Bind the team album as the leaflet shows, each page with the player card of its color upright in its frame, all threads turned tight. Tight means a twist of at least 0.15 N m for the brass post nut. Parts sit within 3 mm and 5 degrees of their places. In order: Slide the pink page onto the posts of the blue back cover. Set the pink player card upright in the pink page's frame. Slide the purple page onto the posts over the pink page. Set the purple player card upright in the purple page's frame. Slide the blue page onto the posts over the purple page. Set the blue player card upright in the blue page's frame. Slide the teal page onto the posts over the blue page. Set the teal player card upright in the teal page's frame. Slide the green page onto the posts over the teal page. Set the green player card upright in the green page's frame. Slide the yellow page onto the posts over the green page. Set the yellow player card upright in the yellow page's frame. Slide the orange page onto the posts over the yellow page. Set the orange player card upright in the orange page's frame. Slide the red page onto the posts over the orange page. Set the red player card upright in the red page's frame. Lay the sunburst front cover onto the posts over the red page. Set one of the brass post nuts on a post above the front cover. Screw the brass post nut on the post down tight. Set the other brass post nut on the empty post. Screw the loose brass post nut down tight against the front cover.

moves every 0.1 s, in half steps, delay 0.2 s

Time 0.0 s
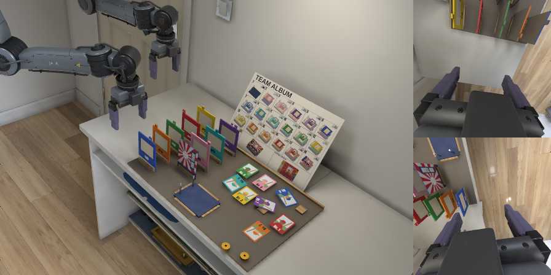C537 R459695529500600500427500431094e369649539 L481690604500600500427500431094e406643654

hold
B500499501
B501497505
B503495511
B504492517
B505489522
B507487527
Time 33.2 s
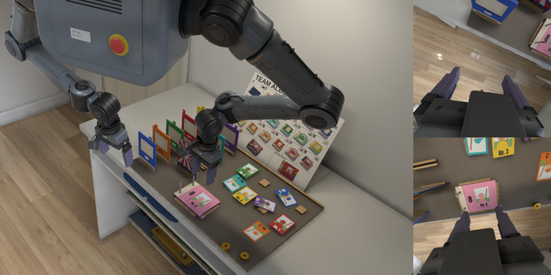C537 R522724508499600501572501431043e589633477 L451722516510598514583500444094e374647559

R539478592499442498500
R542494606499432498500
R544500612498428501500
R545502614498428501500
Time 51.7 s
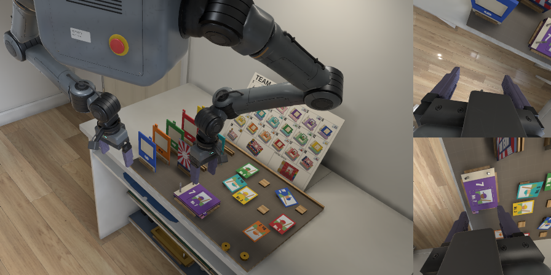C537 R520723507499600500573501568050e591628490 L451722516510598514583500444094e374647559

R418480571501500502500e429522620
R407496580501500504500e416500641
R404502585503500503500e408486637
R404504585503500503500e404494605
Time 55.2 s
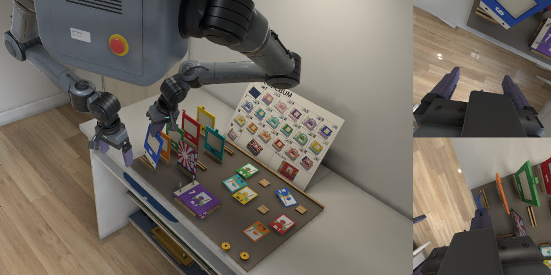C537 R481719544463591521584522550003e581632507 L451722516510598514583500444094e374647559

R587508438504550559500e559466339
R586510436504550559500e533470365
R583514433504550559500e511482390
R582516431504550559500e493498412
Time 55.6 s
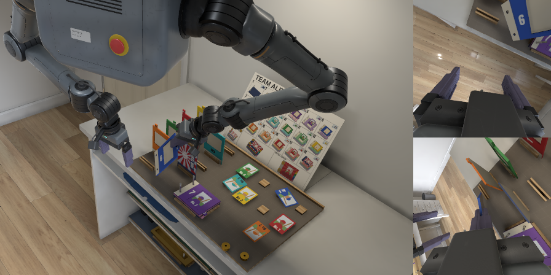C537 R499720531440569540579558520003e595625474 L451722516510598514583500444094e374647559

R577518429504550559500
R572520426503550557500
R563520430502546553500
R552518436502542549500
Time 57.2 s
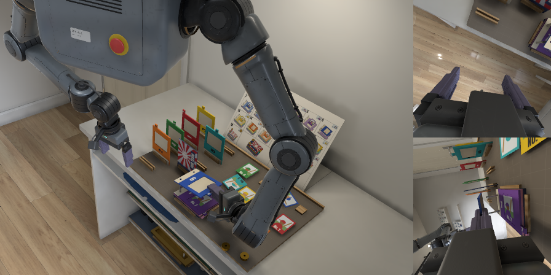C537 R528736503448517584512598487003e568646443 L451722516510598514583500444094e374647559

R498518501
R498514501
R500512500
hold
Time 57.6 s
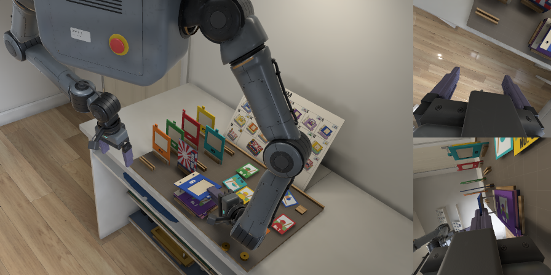C537 R528740503448518584512598487003e564648444 L451722516510598514583500444094e374647559

hold
R501506502499500498500
R499514503497500497500
R499520503497500497500
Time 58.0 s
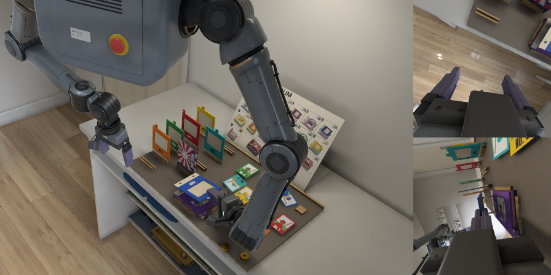C537 R528741503449518584513598487003e563649444 L451722516510598514583500444094e374647559

R498526501496500495500e486514514
R496524501494500496500
R499516503497500497529
R499508503
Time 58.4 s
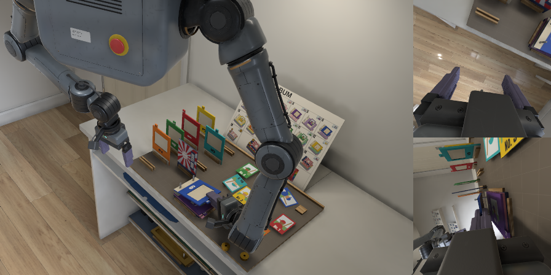C537 R528746503449522583516597483003e561652446 L451722516510598514583500444094e374647559

hold
hold
hold
hold
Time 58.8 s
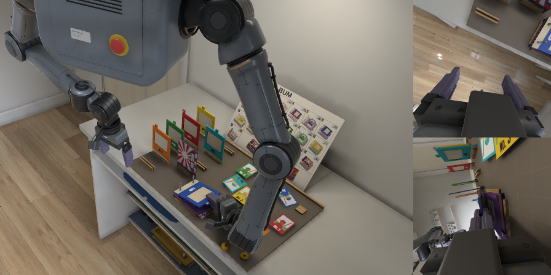C537 R528747503449523583516597483020e560652446 L451722516510598514583500444094e374647559

hold
hold
hold
R506500489
R513500478
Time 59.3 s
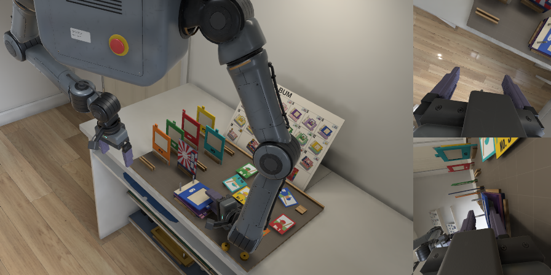C537 R528747503449523583516597483032e560652446 L451722516510598514583500444094e374647559

R520496469
R522486468
R517460478499498498500
R512438493499496496500
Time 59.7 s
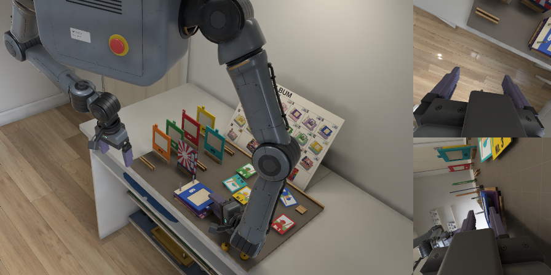C537 R531746497449523583516597483032e560651443 L451722516510598514583500444094e374647559

R526450505495488487500
R539478512492478475536
R562502521488464459500
R582518523484454448500
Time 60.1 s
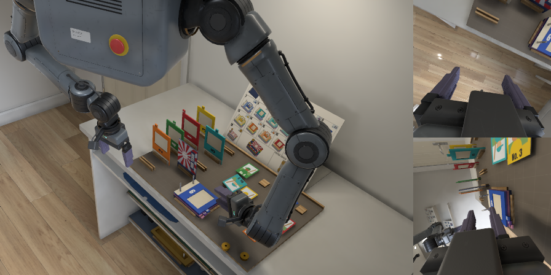C537 R537736498445532577528594481032e581636446 L451722516510598514583500444094e374647559

R595522523481450441500e577406547
R599524521478448440500e558414537
R604522524478444438500
R614522528477442436500
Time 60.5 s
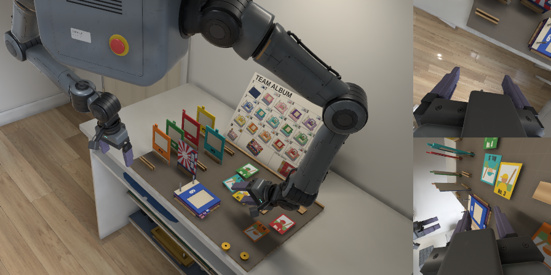C537 R556741502443565550570571488065e597617457 L451722516510598514583500444094e374647559

R619522528476440434500
R621520530475440432500
R613516531480446437500
R602512529482452445500e501502562
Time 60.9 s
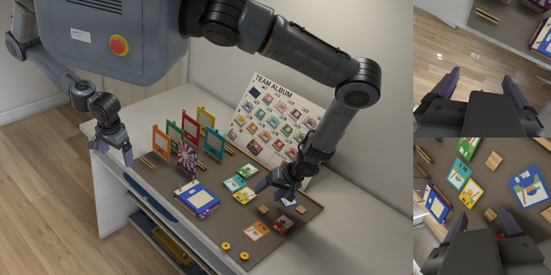C537 R582745508469594516594529517068e602610468 L451722516510598514583500444094e374647559

R576510519486464458500
R550506517492478473500
R524504508494490485500
R508502503
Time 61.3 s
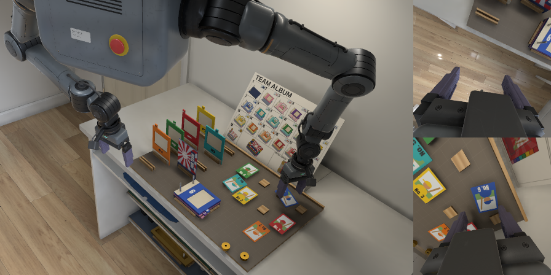C537 R599747513497600501591502542068e602610478 L451722516510598514583500444094e374647559

hold
hold
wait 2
R500512500507498506500
R500524500513498512500
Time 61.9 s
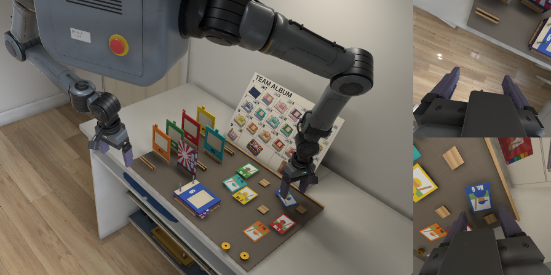C537 R600747513500600500590500543068e602611479 L451722516510598514583500444094e374647559

R499534498516498513500
R497538503515498511500
R497534503
R498524501
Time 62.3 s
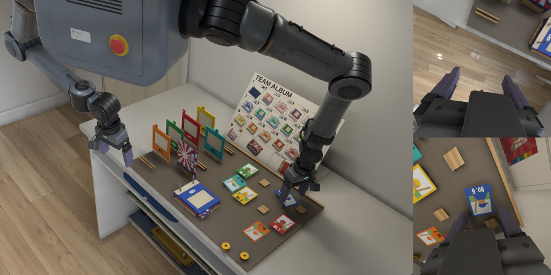C537 R600753513492599509590504544068e600615478 L451722516510598514583500444094e374647559

R499512503501500502500
hold
R500500500500500500500
R500500500500500500460
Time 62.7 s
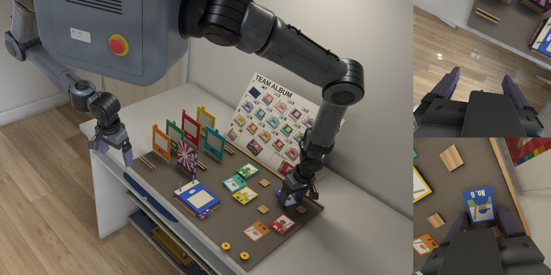C537 R599758513489599511589505545068e599618479 L451722516510598514583500444094e374647559

R500500500500500500460
R500500500500500500460
R500500500500500500460
R500500500500500500490
R500500500500500500490
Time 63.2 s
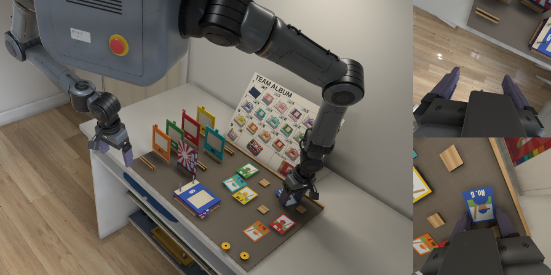C537 R599758513489599511589504545055e599618479 L451722516510598514583500444094e374647559

R500500500500500500490
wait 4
R500478500
R497454499
R490444497499492498500
R473450498499480498500
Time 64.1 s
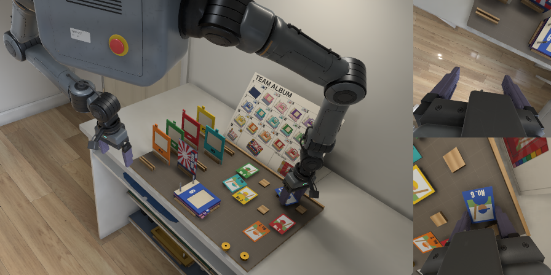C537 R599753513490599511589504545055e601614476 L451722516510598514583500444094e374647559

R447468497501464497500e509472496
R424484493500448496500
R403492493500434494500
R389492490500424494500
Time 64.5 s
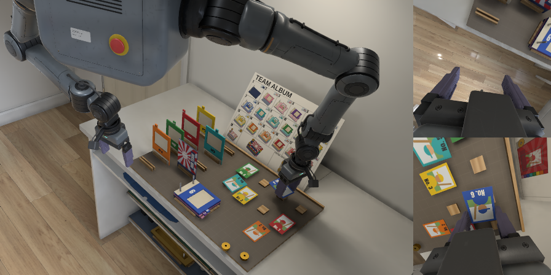C537 R588745512490599509574502567055e603608474 L451722516510598514583500444094e374647559

R384488490502420493500
R383488488502420493500e491522525
R384490490502420493500
R382490490500420494500
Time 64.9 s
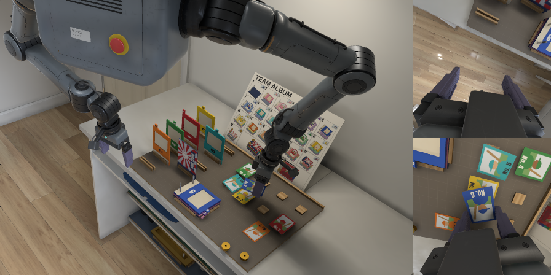C537 R563742510492600504523498597055e602610479 L451722516510598514583500444094e374647559

R385488492500420494500e474542549
R387488491502422493500
R395490490502428493500
R411494492500438494500
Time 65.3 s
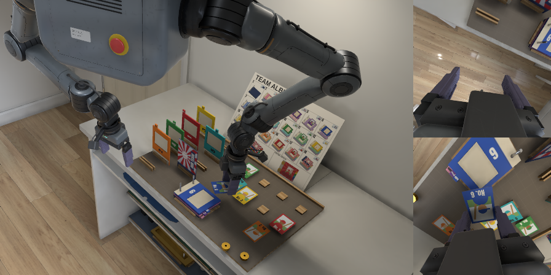C537 R537740508496600500463498593055e596619490 L451722516510598514583500444094e374647559

R437504497500456496500
R461514498499472498500
R481524497500486500500
R495530498
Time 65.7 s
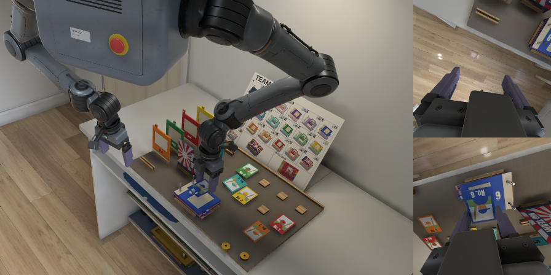C537 R522741507500600500432500573055e588627502 L451722516510598514583500444094e374647559

R499520498500500500500
R501506502
hold
hold
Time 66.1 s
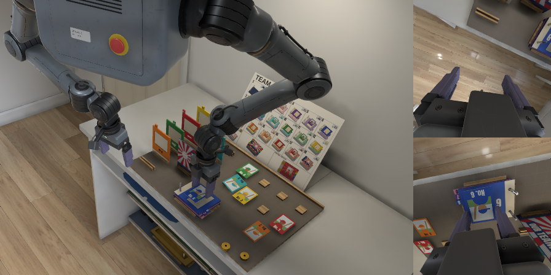C537 R522745507500600500431500572055e586629502 L451722516510598514583500444094e374647559

R507512506500502500500
R513524512
R513526512500502500500e496512489
R509522507e498514484
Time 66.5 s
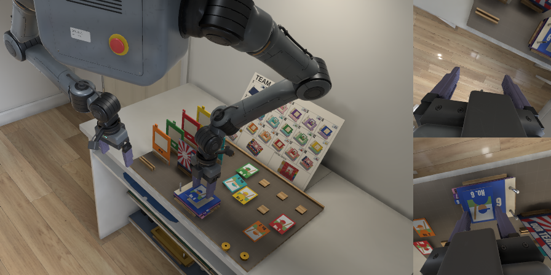C537 R523747508500600500431500573055e585630502 L451722516510598514583500444094e374647559

R504518500
R502516499
R500512500
R500508500
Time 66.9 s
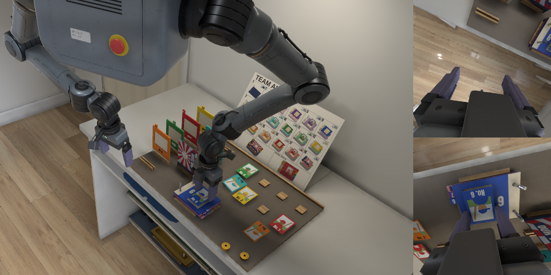C537 R524752509500600500432500573055e585632500 L451722516510598514583500444094e374647559

hold
hold
hold
R500500500500500500510
R500500500500500500508
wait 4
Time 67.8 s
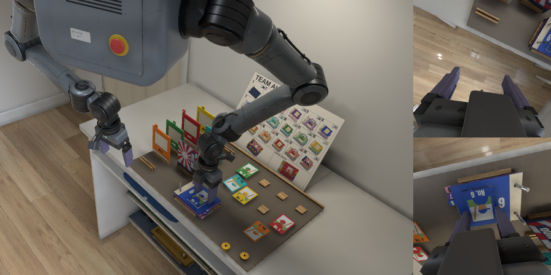C537 R524753509500600500432500573055e584633500 L451722516510598514583500444094e374647559

hold
hold
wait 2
R500486500
R500468500
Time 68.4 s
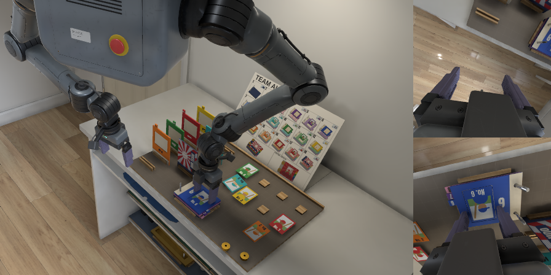C537 R524753509500600500432500573063e584633500 L451722516510598514583500444094e374647559

R503442501
R501416502500500500467
R501396502
R501388504500504500500e528454500
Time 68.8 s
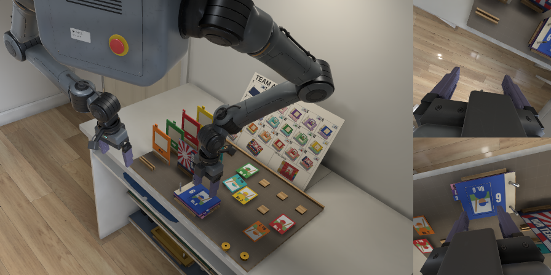C537 R524740509500600500432500573063e589627498 L451722516510598514583500444094e374647559

R506402515500514500500e522458506
R509422529500526500500e516466509
R514454546499542503500e511474506
R520480563498558505500e508482503
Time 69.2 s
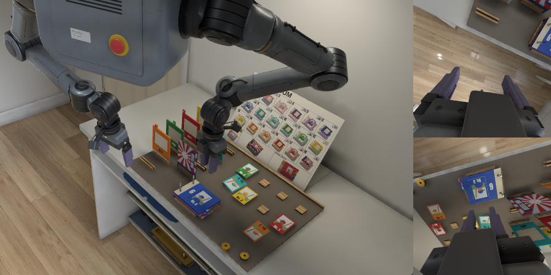C537 R525719512499600501440499580030e595618498 L451722516510598514583500444094e374647559

R522496573498568507500e505488502
R524504577500570506500
R524506578500570506500
R524506578500572506500
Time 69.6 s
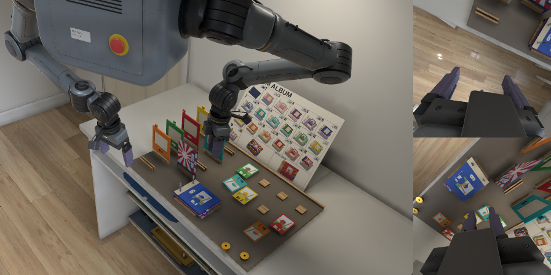C537 R530717528495600502484498599030e596615499 L451722516510598514583500444094e374647559

R524506578500572506500
R524506578500572506500
R524506577500568506500e491504516
R521508569501562508500e491504516
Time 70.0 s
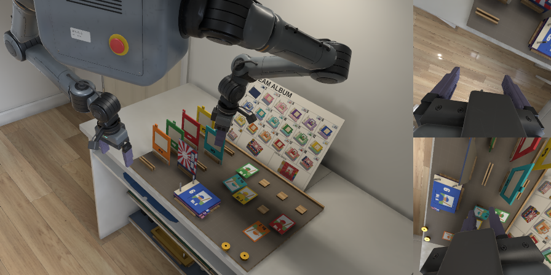C537 R536718545492600505539498592030e595616501 L451722516510598514583500444094e374647559

R513516559506548509500
R505528545509534512500
R495540530512518515500
R489548521517506515500
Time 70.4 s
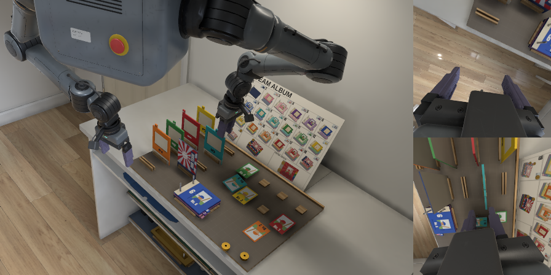C537 R539722558488599512571500571030e593619502 L451722516510598514583500444094e374647559

R488540513516502513500
R492526507510500509500
R497512503
R498504501503498501500
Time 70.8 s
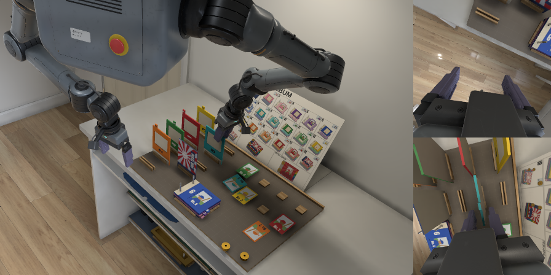C537 R537730562479595521573501568030e592623498 L451722516510598514583500444094e374647559

hold
hold
R499500498500500500470
hold
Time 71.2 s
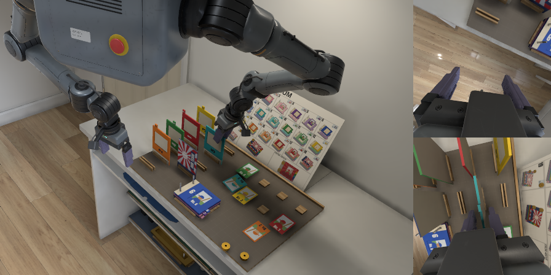C537 R536731562478595522573500569030e592623498 L451722516510598514583500444094e374647559

hold
hold
hold
hold
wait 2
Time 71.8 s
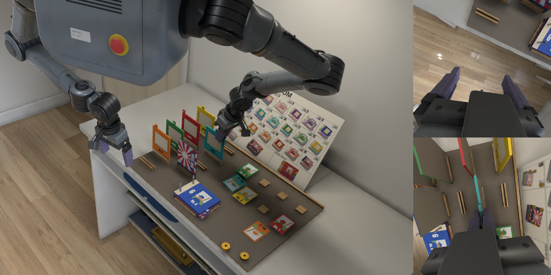C537 R536731562478595522573500569004e592623498 L451722516510598514583500444094e374647559

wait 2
R500482500
R500458500
R500426500
R500398500e528450493
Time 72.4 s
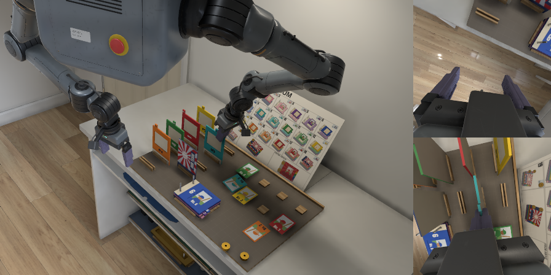C537 R536728562479595523573500569003e593621497 L451722516510598514583500444094e374647559

R501382502e528444495
R501378502e526446494
R500388496500502504500e523450487
R501404487499508509500
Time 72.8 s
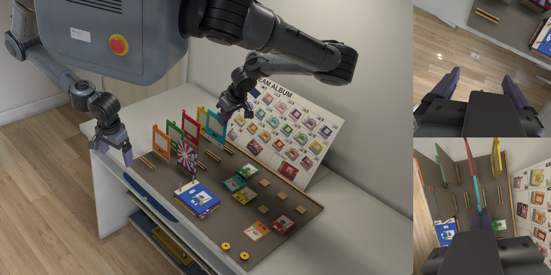C537 R536705562478595523573500569003e599610495 L451722516510598514583500444094e374647559

R499442470499518520500
R496478452501528534500
R493508432501538547500
R491522418500544556500
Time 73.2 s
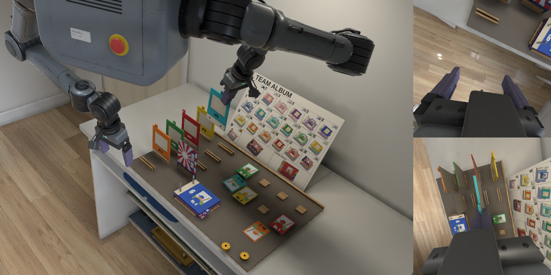C537 R536688557470592525579508561003e604603482 L451722516510598514583500444094e374647559

R487528413502548559500
R487528413504550559500
R484530412504552559500
R484532410502552559500
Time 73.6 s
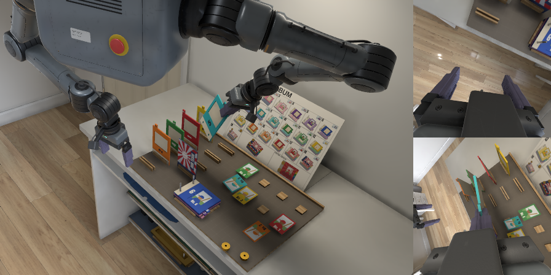C537 R534693540446574540584543533003e604598457 L451722516510598514583500444094e374647559

R481532409502552559500
R477530410502550559500
R474530411504550559500
R470530413503550557500e458602486
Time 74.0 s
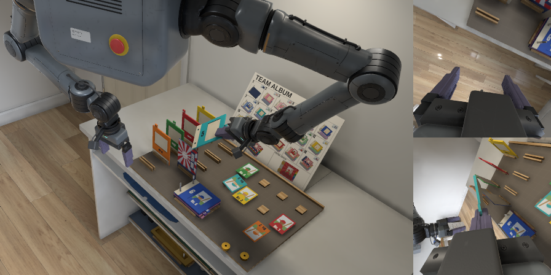C537 R530699520439547564563577503003e601602449 L451722516510598514583500444094e374647559

R471528421501546551500e445606481
R472530436502538544500
R480544454502526532500
R488562475501516519500
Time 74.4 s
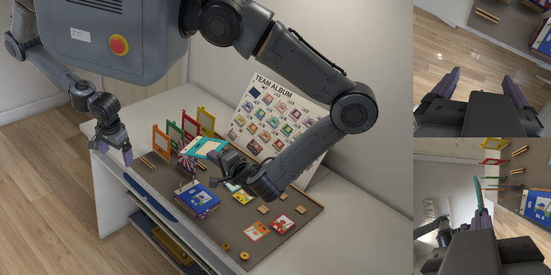C537 R524705502451523584525596489003e590623444 L451722516510598514583500444094e374647559

R495576493501508508500
R497586499
R499586503
R501580502497502499500
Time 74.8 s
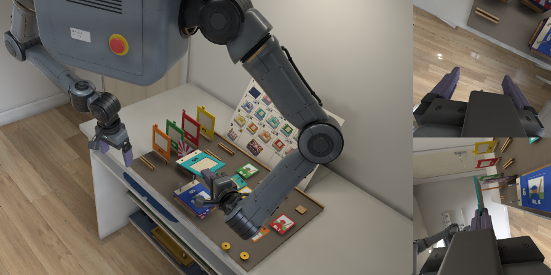C537 R521719497457515589511599488003e574639441 L451722516510598514583500444094e374647559

R502560499
R501538497
R502520499
R501506502
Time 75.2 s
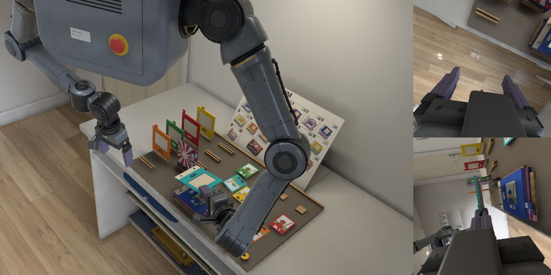C537 R521734497458516589511599487003e561648440 L451722516510598514583500444094e374647559

hold
hold
R500506500500498500500
R500514500
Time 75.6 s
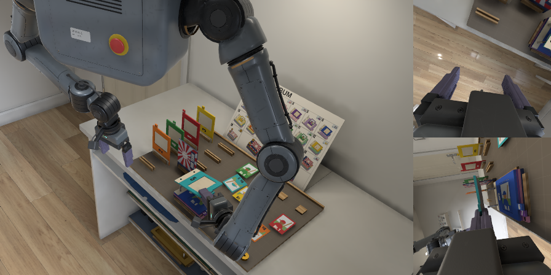C537 R521736497458517589512598487003e561649440 L451722516510598514583500444094e374647559

R500518500500498500500
R499516498
R500514500
R500510500
